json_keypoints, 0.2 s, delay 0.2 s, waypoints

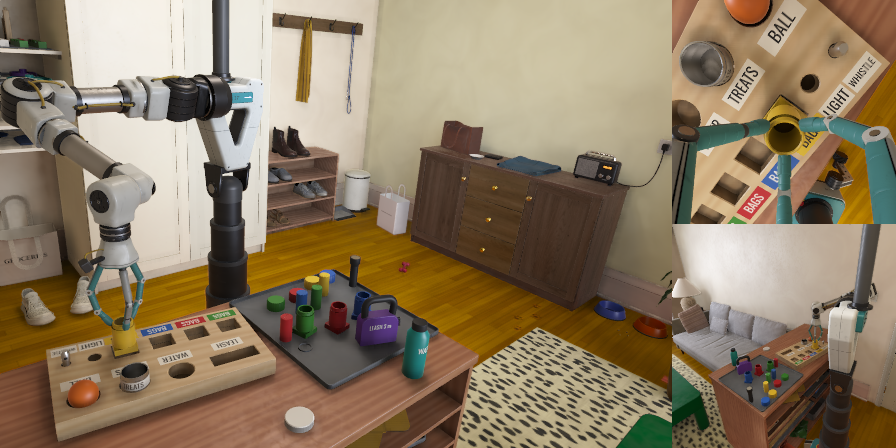R 340 -589 121, -1 -1 -100, -97 23 0, 36, tips 0 -23 198, 21 12 199, -21 13 199. Base. Camera 1262 -1061 738, -56 75 -35, 78 62 8
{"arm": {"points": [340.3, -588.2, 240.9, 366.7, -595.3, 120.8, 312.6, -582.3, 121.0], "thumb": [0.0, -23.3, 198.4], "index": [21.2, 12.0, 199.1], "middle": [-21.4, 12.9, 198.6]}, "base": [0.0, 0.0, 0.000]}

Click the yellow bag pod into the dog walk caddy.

{"arm": {"points": [340.9, -588.0, 238.4, 360.7, -593.5, 118.3, 320.0, -583.7, 118.4], "thumb": [0.0, -5.1, 192.6], "index": [-4.4, -3.3, 188.7], "middle": [5.0, -1.3, 188.0]}, "base": [0.0, 0.6, 0.000]}
